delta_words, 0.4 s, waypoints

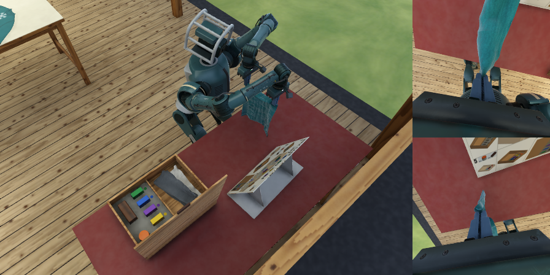R 311 1151 1001, 0 100 1, -78 1 -63, 2. L 181 1155 1154, 1 100 1, -76 1 -64, 2. Base. Camera 1485, -3 82 57, 100 3 0

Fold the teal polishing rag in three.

R left 1 tipaway 0 close 2 L right 0 tipaway 0 close 2 B475432500
